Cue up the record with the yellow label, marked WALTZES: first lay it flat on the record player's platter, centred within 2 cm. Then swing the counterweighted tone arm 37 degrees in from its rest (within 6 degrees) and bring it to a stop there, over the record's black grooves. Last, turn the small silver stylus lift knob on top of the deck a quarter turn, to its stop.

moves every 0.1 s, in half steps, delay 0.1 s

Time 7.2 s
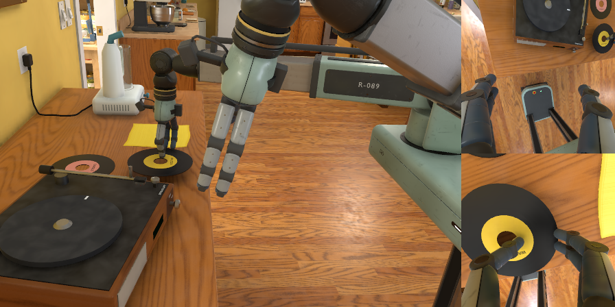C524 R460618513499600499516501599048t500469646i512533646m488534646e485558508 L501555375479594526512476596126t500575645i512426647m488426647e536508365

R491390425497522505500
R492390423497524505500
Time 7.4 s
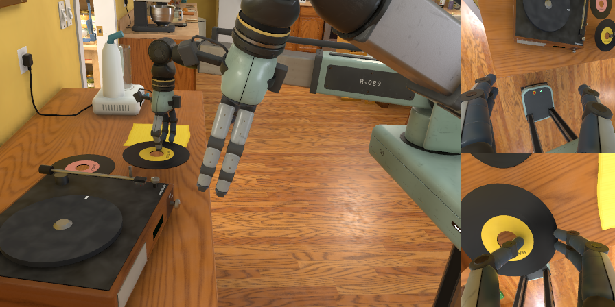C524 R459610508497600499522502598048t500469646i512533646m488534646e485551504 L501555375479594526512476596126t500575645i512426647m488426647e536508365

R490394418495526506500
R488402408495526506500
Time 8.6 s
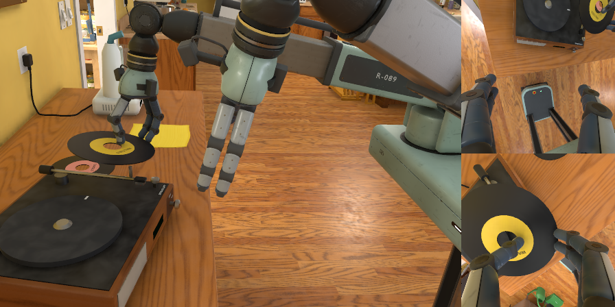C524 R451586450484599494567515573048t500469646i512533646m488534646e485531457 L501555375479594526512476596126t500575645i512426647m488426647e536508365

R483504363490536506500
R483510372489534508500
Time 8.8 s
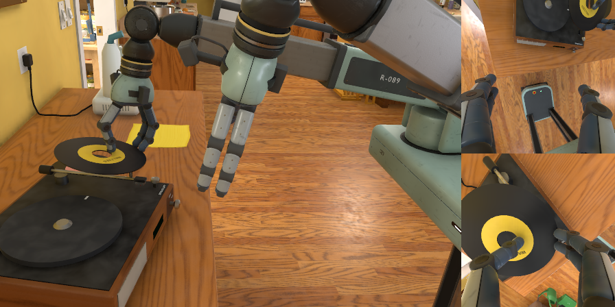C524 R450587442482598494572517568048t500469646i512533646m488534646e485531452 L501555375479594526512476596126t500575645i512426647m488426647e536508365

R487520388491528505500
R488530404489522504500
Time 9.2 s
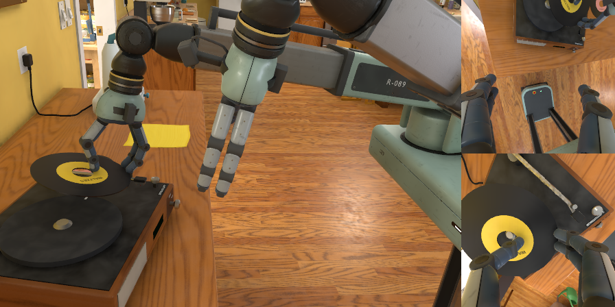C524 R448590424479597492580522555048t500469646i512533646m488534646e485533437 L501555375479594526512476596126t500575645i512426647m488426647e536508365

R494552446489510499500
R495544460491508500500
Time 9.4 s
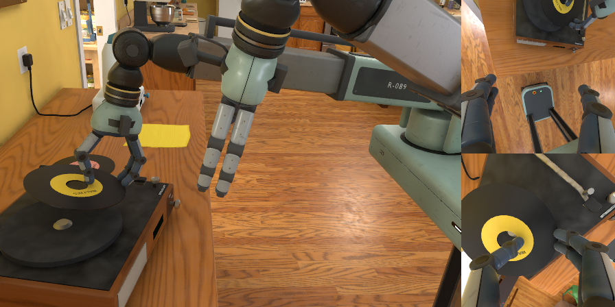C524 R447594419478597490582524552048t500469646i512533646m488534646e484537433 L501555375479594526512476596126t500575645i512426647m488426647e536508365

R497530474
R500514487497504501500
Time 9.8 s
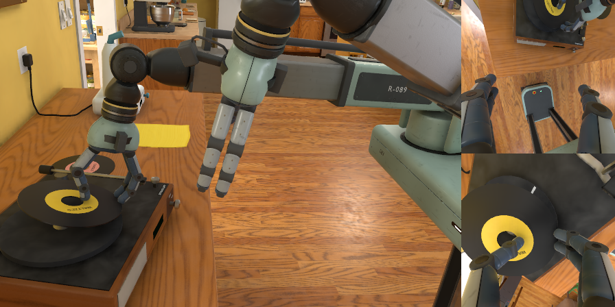C524 R447599415478597487584525548048t500469646i512533646m488534646e484542430 L501555375479594526512476596126t500575645i512426647m488426647e536508365

hold
hold
R497508501
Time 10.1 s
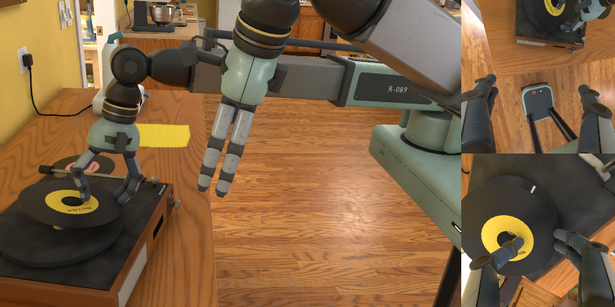C524 R447599415478597488584525548048t500469646i512533646m488534646e484542430 L501555375479594526512476596126t500575645i512426647m488426647e536508365

R493518501
R493524501
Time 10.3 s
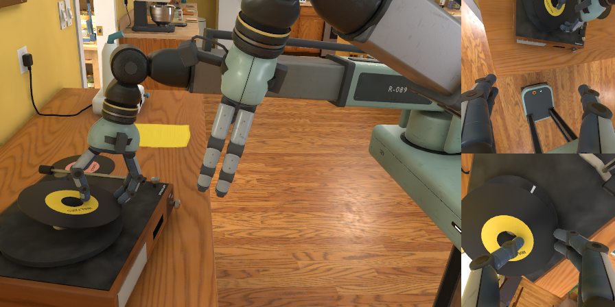C524 R446600415478597488584525548048t500469646i512533646m488534646e484542430 L501555375479594526512476596126t500575645i512426647m488426647e536508365

R495524502
R497520501
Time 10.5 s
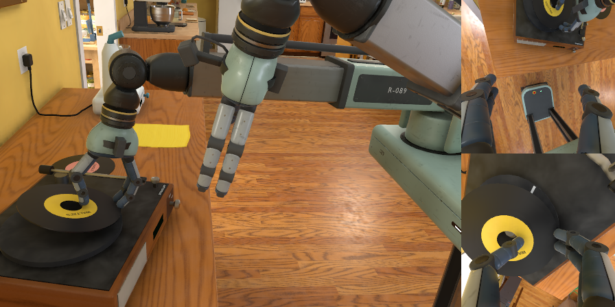C524 R446602415478597488584525548048t500469646i512533646m488534646e483544430 L501555375479594526512476596126t500575645i512426647m488426647e536508365

R499516502
R500512500
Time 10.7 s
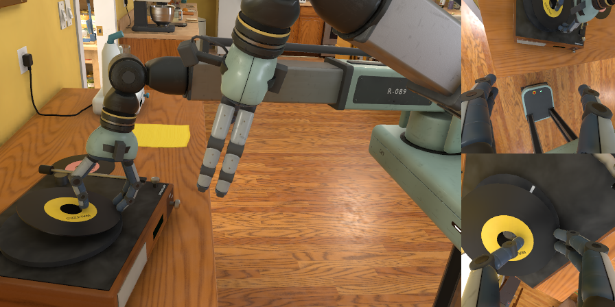C524 R446604415478597488584525548048t500469646i512533646m488534646e483546430 L501555375479594526512476596126t500575645i512426647m488426647e536508365

R500506500
hold
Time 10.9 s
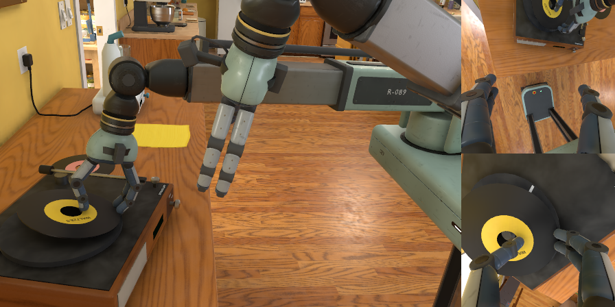C524 R445605415478597488584525548048t500468646i512533646m488534646e483547430 L501555375479594526512476596126t500575645i512426647m488426647e536508365

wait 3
R498498499t500510498i500492499m500492499
R496496498499500502500t500504499i500496500m500496500
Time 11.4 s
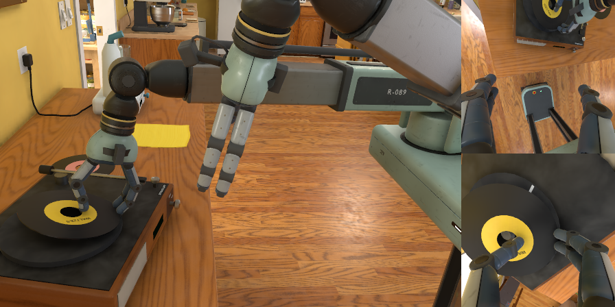C524 R445605415478597488584525548048t500468646i512533646m488534646e483547430 L501555375479594526512476596126t500575645i512426647m488426647e536508365

R495496497498500504500t500498500i500501500m500499500
R493496497497500505500t500495500i500502500m500501500
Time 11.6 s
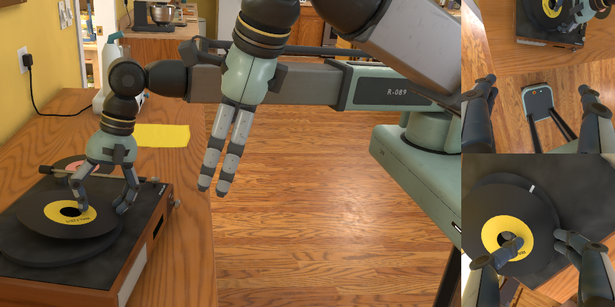C524 R445605415478597487584525548048t500468646i512533647m488534647e483547430 L501555375479594526512476596126t500575645i512426647m488426647e536508365

R493496497t500495500
R493498497497500505500
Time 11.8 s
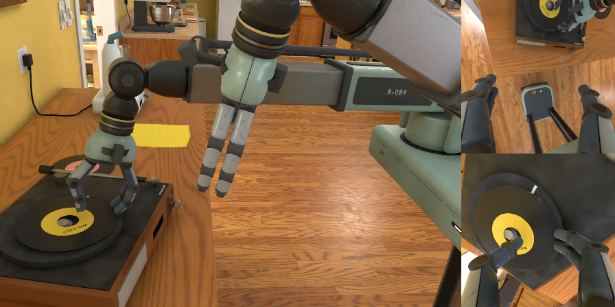C524 R444604414477596487584527548051t500466646i512534646m488534647e483547430 L501555375479594526512476596126t500575645i512426647m488426647e536508365

R491498496t500499500
R491498496496500505500
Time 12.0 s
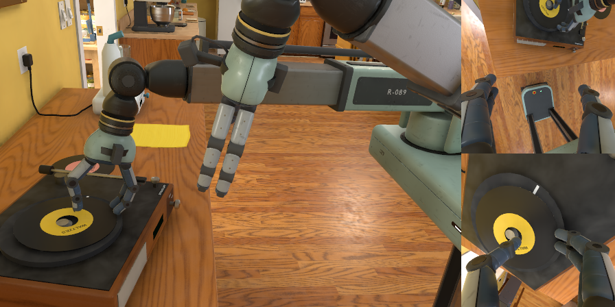C524 R444604414476596486583528548054t500464646i512534646m488535647e483547430 L501555375479594526512476596126t500575645i512426647m488426647e536508365

R493498497
R495498497
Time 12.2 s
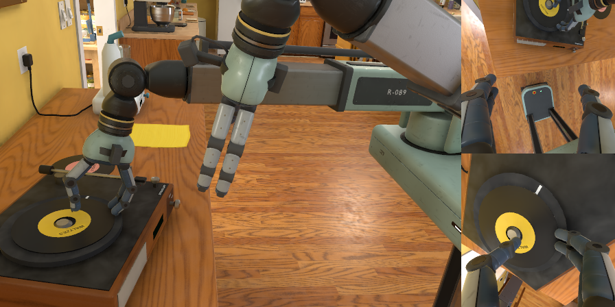C524 R443604414474596485583529548054t500464646i512535646m488535647e483547430 L501555375479594526512476596126t500575645i512426647m488426647e536508365

R498498499499500502500
hold
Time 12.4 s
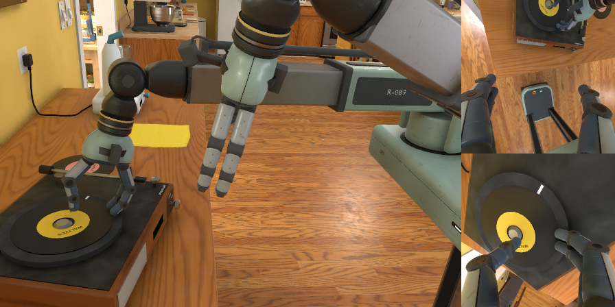C524 R443604413474595485583530547054t500464646i512535646m488535647e482547430 L501555375479594526512476596126t500575645i512426647m488426647e536508365

R500498500
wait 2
R502482501t500499500i500501500m500501500
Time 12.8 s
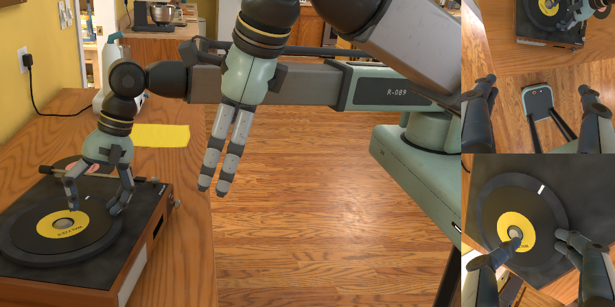C524 R443604413474595485583530547054t500464646i512535646m488535647e483547430 L501555375479594526512476596126t500575645i512426647m488426647e536508365

R505466504502498501500t500506500i500494500m500494500
R506452507505494504500t500512500i500488500m500488500
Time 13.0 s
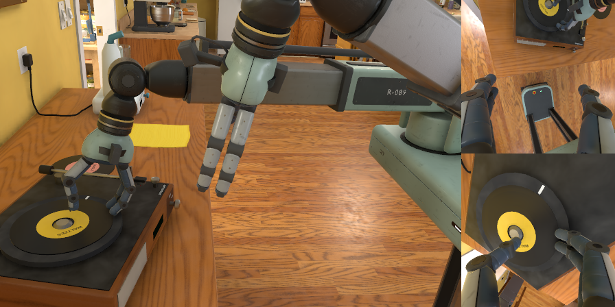C524 R443603413474595485583530547054t500464646i512535646m488535647e483547430 L501555375479594526512476596126t500575645i512426647m488426647e536508365

R505448513512488508500t500512500i500488500m500488500
R508444521518480513500t500508500i500493500
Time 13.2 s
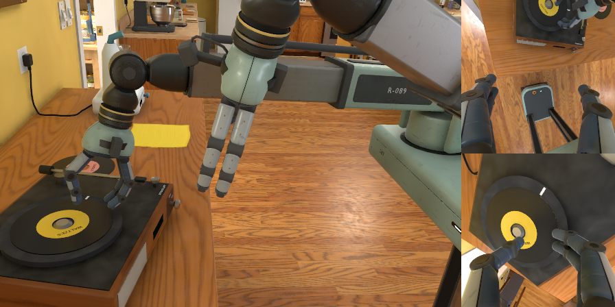C524 R443600414473595486582531549040t500471646i512528647m488528647e483544430 L501555375479594526512476596126t500575645i512426647m488426647e536508365

R512442530525472518500t500504499m500497499
R518446537530468521500t500504500i500496500m500496500
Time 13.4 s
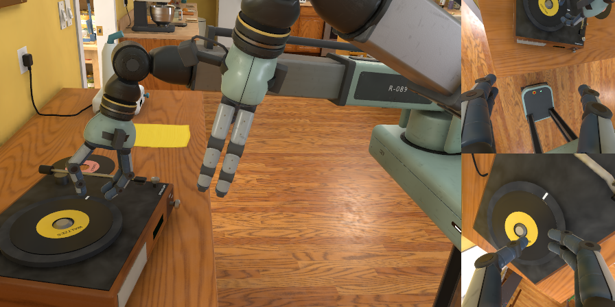C524 R443596416470595489578531555030t500476646i512523646m488524647e485541430 L501555375479594526512476596126t500575645i512426647m488426647e536508365

R520456541531466524500t500503499i500498499m500498499
R523470544534466523500t500507498i500495499m500495499
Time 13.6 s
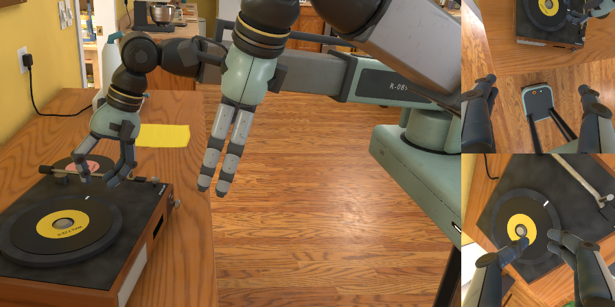C524 R445592418466594493571531564027t500478645i512522646m488522646e488538430 L501555375479594526512476596126t500575645i512426647m488426647e536508365

R524482547534466523500t500501500i500499500m500499500
R525490550534466523500t500504500i500497500m500498500
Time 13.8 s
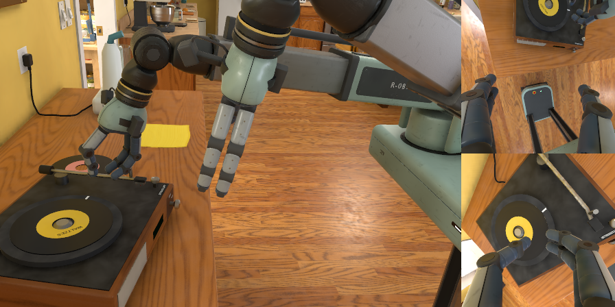C524 R446589422461592498563529572022t500481644i512520646m488520646e493537431 L501555375479594526512476596126t500575645i512426647m488426647e536508365

R526496552531466524500t500499501i500500501m500501501
R526498552531466524500t500504499i500497499m500497499
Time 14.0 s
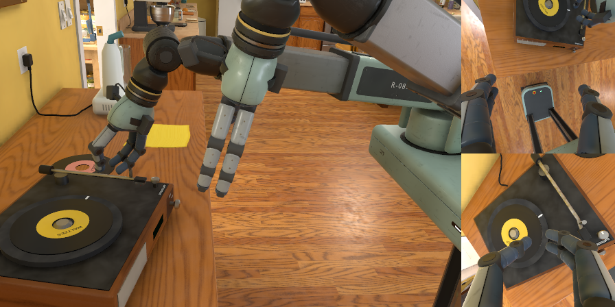C524 R448589426455589502554526580020t500482645i512519646m488520646e498537432 L501555375479594526512476596126t500575645i512426647m488426647e536508365

R527498555531466524500t500497501i500501501m500500501
R528498553534466523500
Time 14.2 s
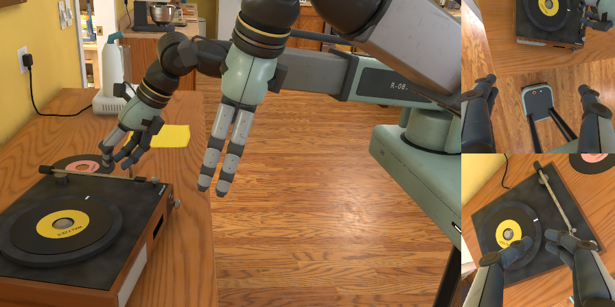C524 R450589431448585505543521588019t500483644i512518646m488519646e506540435 L501555375479594526512476596126t500575645i512426647m488426647e536508365

R528500553534466523500t500497501i500501501
R525502550534466523500
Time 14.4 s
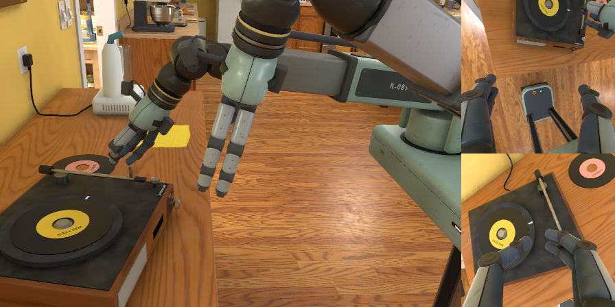C524 R452588435442581507533515593023t500480645i512520647m488520647e511542438 L501555375479594526512476596126t500575645i512426647m488426647e536508365

R522506546531468524500
R517514539526472519500
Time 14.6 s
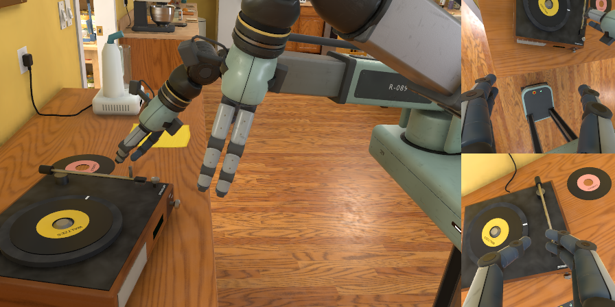C524 R453589438438578508526511596023t500480645i512520647m488520647e514543439 L501555375479594526512476596126t500575645i512426647m488426647e536508365

R512522535521478517500
R503536526515484511500
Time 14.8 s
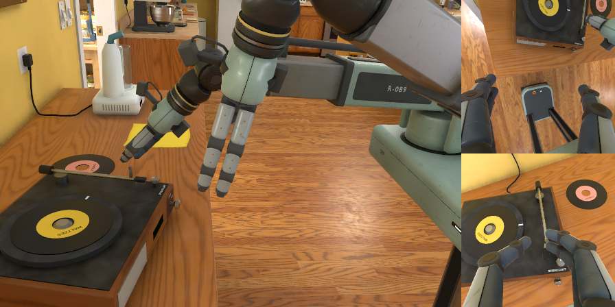C524 R455590441433574509519505598023t500480645i512519647m488520647e518546442 L501555375479594526512476596126t500575645i512426647m488426647e536508365

R497546516510490507500
R495548506
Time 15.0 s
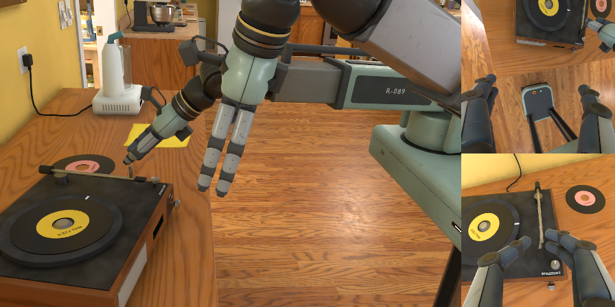C524 R455592443431571509514501599023t500480645i512519647m488520647e521549444 L501555375479594526512476596126t500575645i512426647m488426647e536508365

R495542502
R497528501
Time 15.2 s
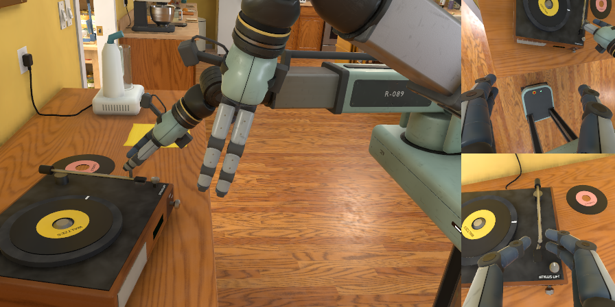C524 R454596443430571509513500599023t500480645i512519647m488520647e521553445 L501555375479594526512476596126t500575645i512426647m488426647e536508365

hold
hold
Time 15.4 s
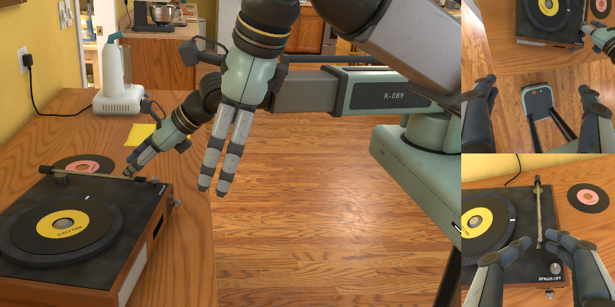C524 R454599443430571509513500599023t500480645i512519647m488520647e521555445 L501555375479594526512476596126t500575645i512426647m488426647e536508365

hold
hold
Rt500505500i500494500m500494500 L502498486500496500500
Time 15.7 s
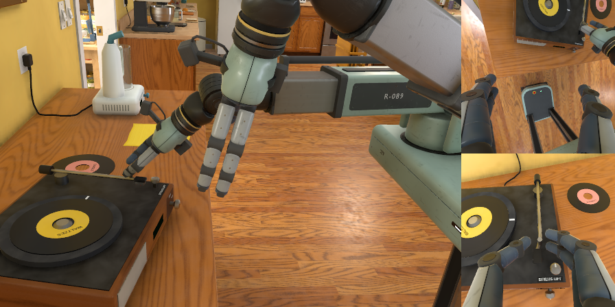C524 R454599443430571509513500599023t500480645i512519647m488520647e521556445 L501555375479594526512476596126t500575645i512426647m488426647e536508365

R501500498 L504498469500492500500
R498498490500504500500t500505500i500494500m500494500 L508498446500488500500
